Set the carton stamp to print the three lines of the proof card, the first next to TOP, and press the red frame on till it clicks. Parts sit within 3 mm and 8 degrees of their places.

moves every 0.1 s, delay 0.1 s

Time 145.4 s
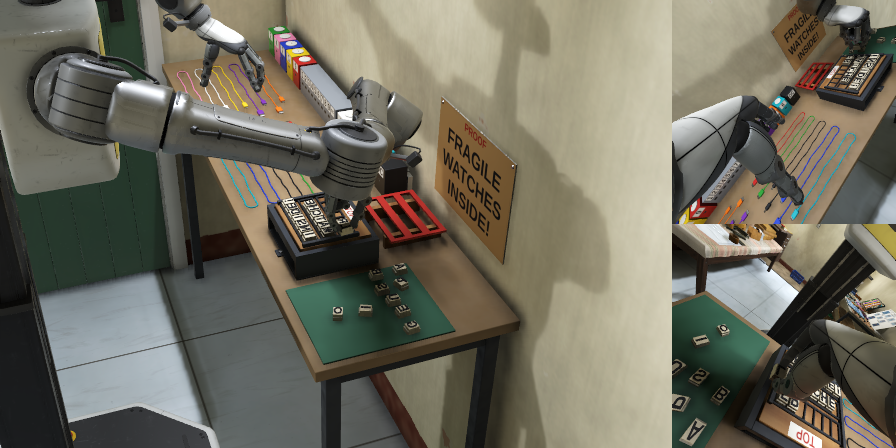C535 R500741602498600498408497462009t516533634i516569635m507548570r489545563e500669537 L437709691500600500400500508104t509510633i525388635m506387635r489387631e340619722

R485494551501502500500t500508498e485500551
R486498550t500508498e481499554
R487504543t500508498
R490507533501501499500t500508498
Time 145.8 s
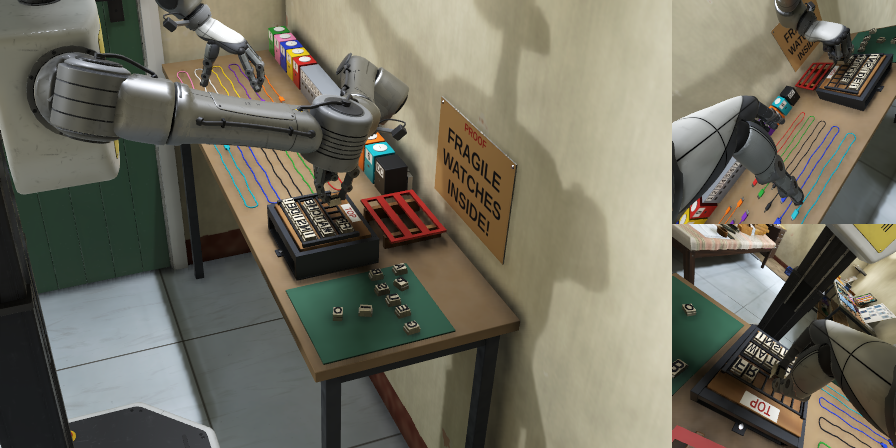C535 R495739624497600498407497464009t516533634i516569635m507548570r489545563e494668558 L437709691500600500400500508104t509510633i525388635m506387635r489387631e340619722

R494507518t500508498
R498504505t500508498
Rt500508498
Rt500508498
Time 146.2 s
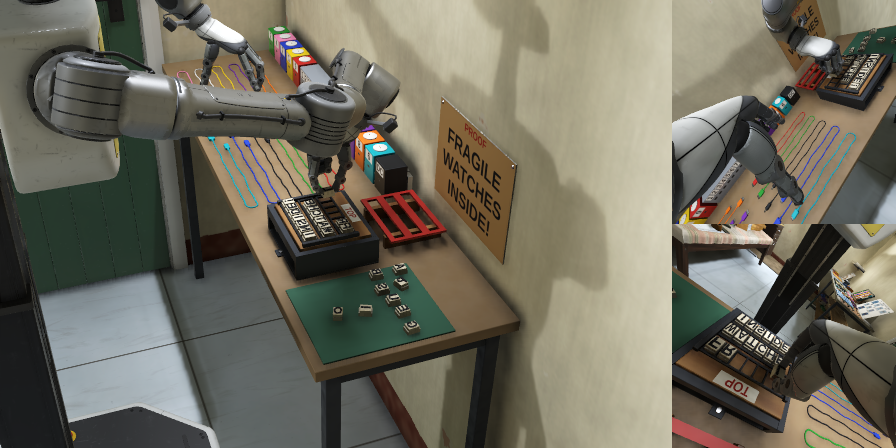C535 R492741634498600499406497465009t516533634i516569635m507548570r489545563e489669568 L437709691500600500400500508104t509510633i525388635m506387635r489387631e340619722

Rt500508498
R499500499500500500500t500508498
Rt500508498
Rt500508498
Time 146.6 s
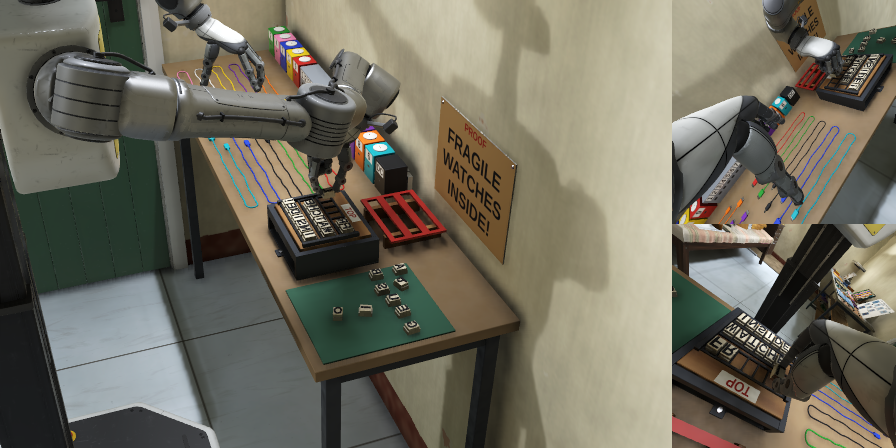C535 R492742634498600499406498465009t516533634i516569635m507548570r489545563e489669568 L437709691500600500400500508104t509510633i525388635m506387635r489387631e340619722

Rt500508498
Rt500508498
R499498498t500508498
R499498498t500508498
Rt500508498
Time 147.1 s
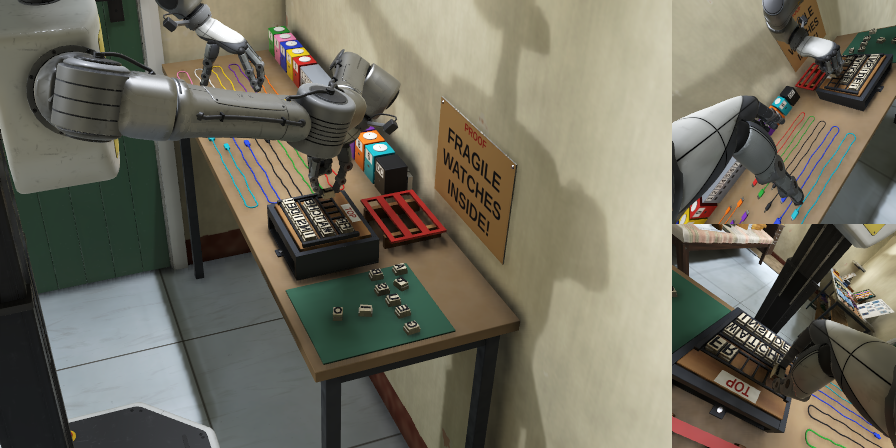C535 R492742633498600499406497465009t516533634i516569635m507548570r489545563e489669568 L437709691500600500400500508104t509510633i525388635m506387635r489387631e340619722

R499499498t500508498
Rt500508498
Rt500508498
R500503499501501502500t499508498
R500509500504502504500t499508498
R500513501504502505500t499508498
R500513500t499508498
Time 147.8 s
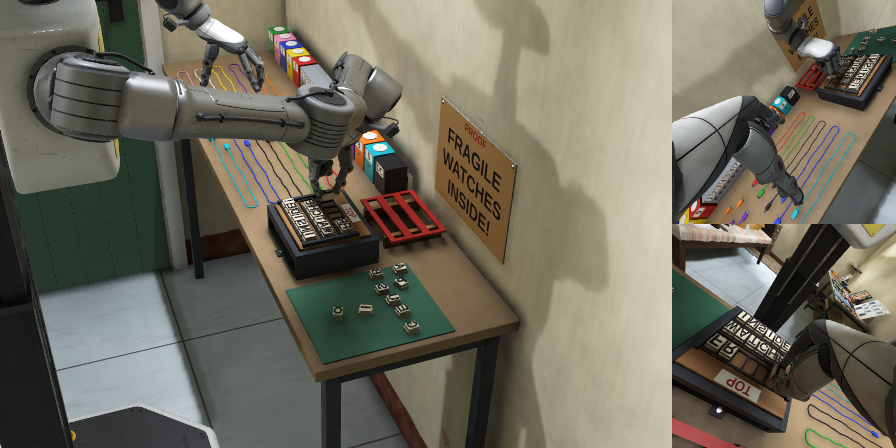C535 R492743634495600501406495466009t516533634i516569635m507548570r489545563e488670568 L437709691500600500400500508104t509510633i525388635m506387635r489387631e340619722

R499509499t499508498
Rt499508498
Rt499508498
Rt499508498
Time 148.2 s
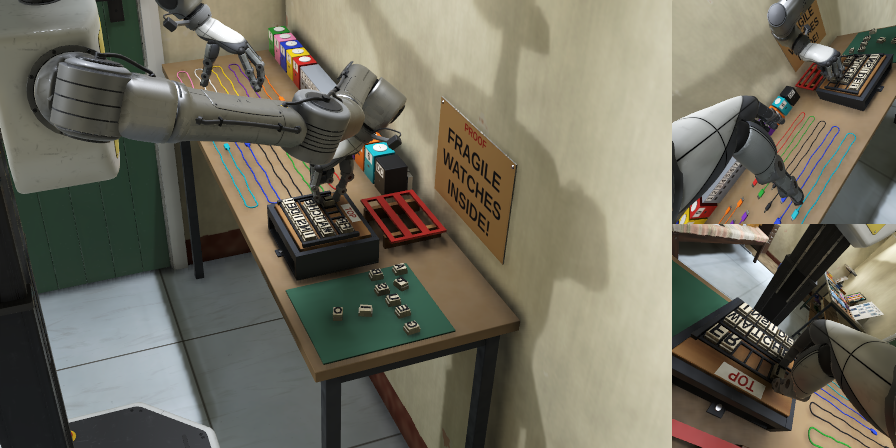C535 R492748634492600503406493467009t516533634i516569635m507548570r489545563e486673569 L437709691500600500400500508104t509510633i525388635m506387635r489387631e340619722

Rt499508498
Rt500504499i501497499
Rt500499500i500499500
Ri500501500
hold
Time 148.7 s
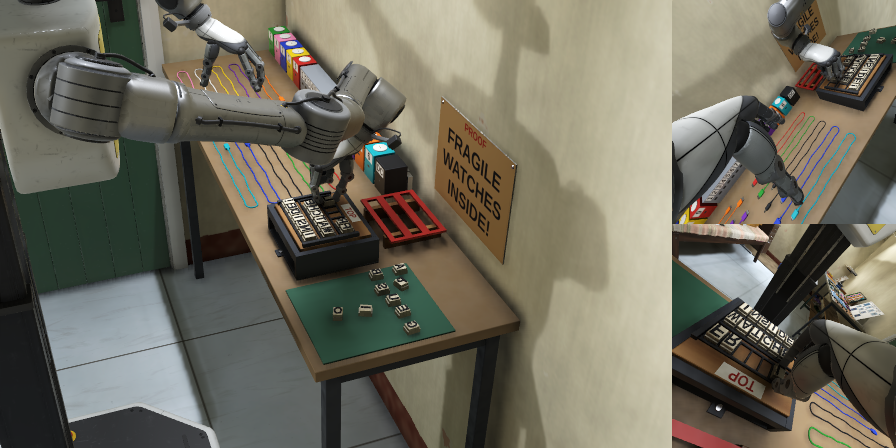C535 R492747634492600503406494467010t516533634i517570635m507548570r489545563e486673569 L437709691500600500400500508104t509510633i525388635m506387635r489387631e340619722

Rt500499500i500501500
Ri500501500
Rt500498500i500502500
Rt500497500m500499503r500499503
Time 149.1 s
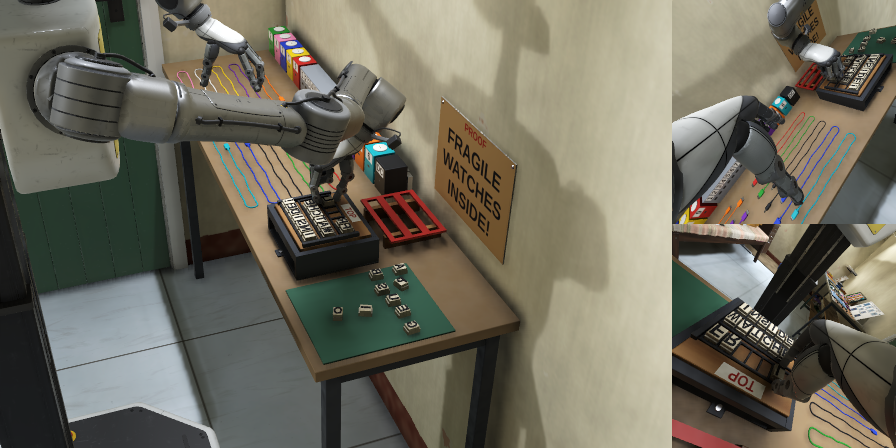C535 R492747634492600503406494467012t515531634i517571635m507548570r489545563e486673569 L437709691500600500400500508104t509510633i525388635m506387635r489387631e340619722

Ri500501500m500499505r500499506
Rm499499507r500499506
Rr500499504
hold
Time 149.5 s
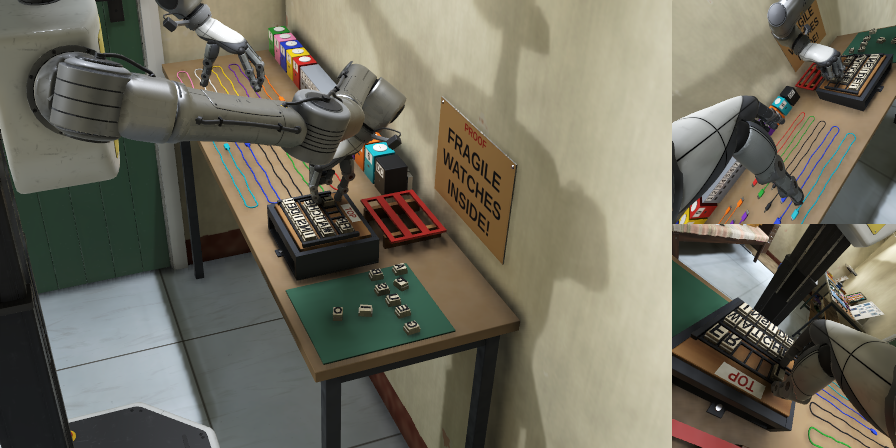C535 R492747634492600503406494467015t515528634i517573635m507547575r489544568e486673569 L437709691500600500400500508104t509510633i525388635m506387635r489387631e340619722

Rm500500502r500500501
R499498498
R499494498
R500486497
R505481486501500499500
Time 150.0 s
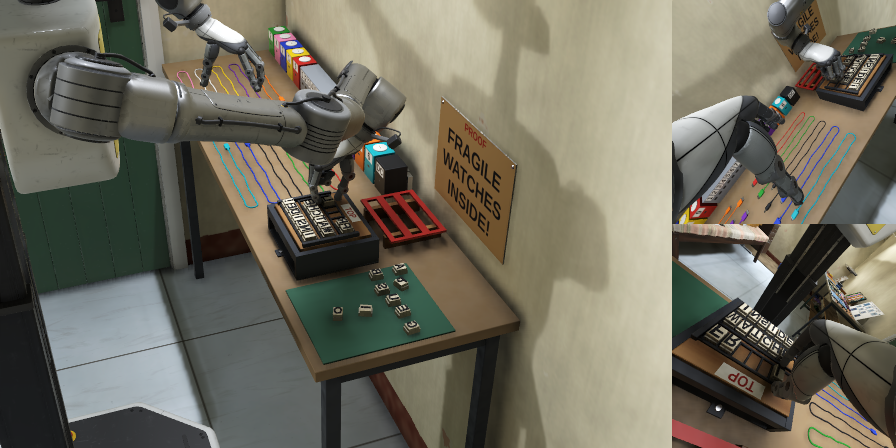C535 R492747634492600503406494467015t515528634i517573635m507546579r489544570e487673569 L437709691500600500400500508104t509510633i525388635m506387635r489387631e340619722

R515479467501499498500m500501501r500500501e523489465
R522485452500499497500e525489455
R524493446499498497500
R523502447499498497500m500500501
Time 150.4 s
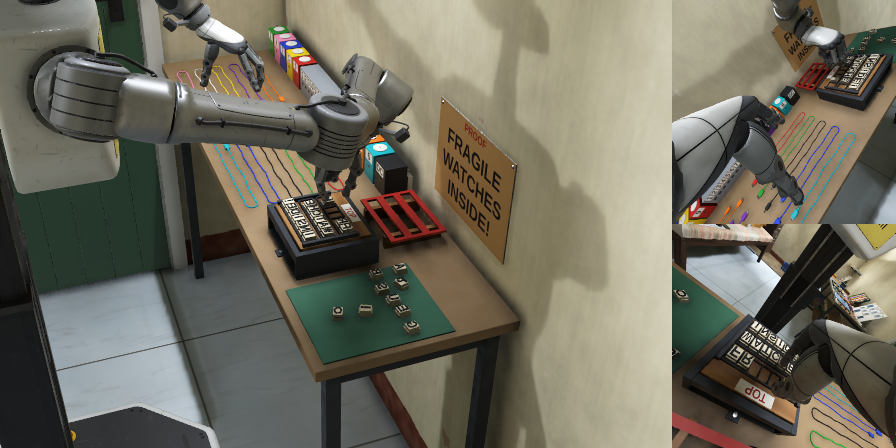C535 R498740623496600503406497466015t515528634i517573635m507547579r489544571e495669555 L437709691500600500400500508104t509510633i525388635m506387635r489387631e340619722

R523508448500498497500
R523512450500498496500
R523515450499498496500e505501465
R523519451499498496500e503500469
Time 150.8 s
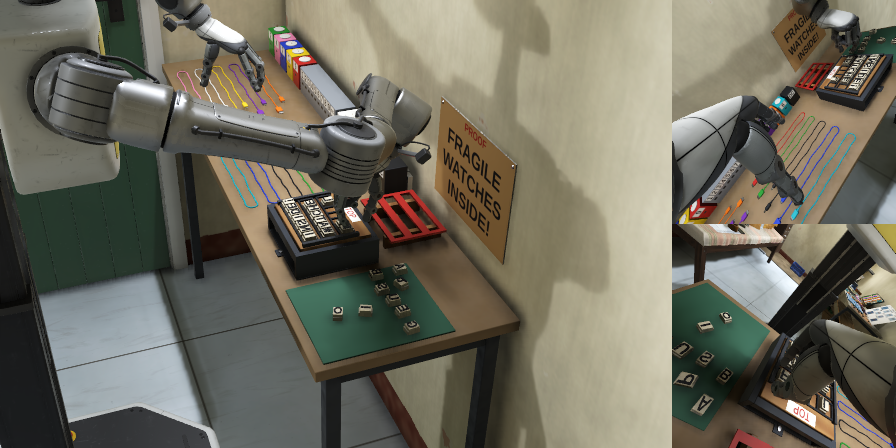C535 R508742602500600503407502463015t515528634i517573635m507547580r489544571e500669536 L437709691500600500400500508104t509510633i525388635m506387635r489387631e340619722

R522523452499499497500
R518524458500499497500
R513525468
R508520480500499498500
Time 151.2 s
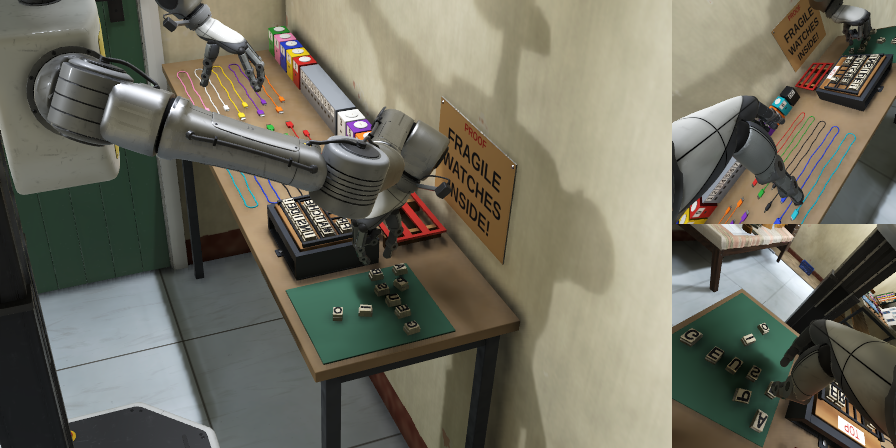C535 R516750585505600503408505462015t515528634i517573635m507547580r489544571e500671523 L437709691500600500400500508104t509510633i525388635m506387635r489387631e340619722

R503512491
R501504497
hold
hold
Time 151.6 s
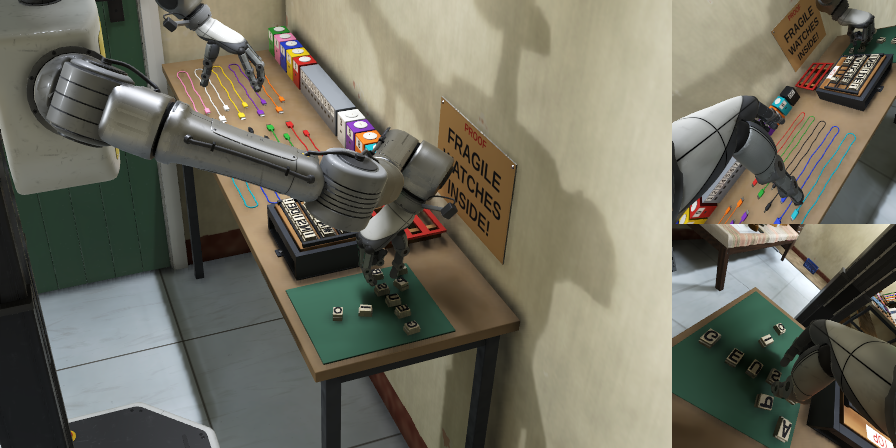C535 R520758578506600503408507461015t515528634i517573635m507547580r489544571e499673521 L437709691500600500400500508104t509510633i525388635m506387635r489387631e340619722

R499499499
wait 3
R499499500
hold
hold
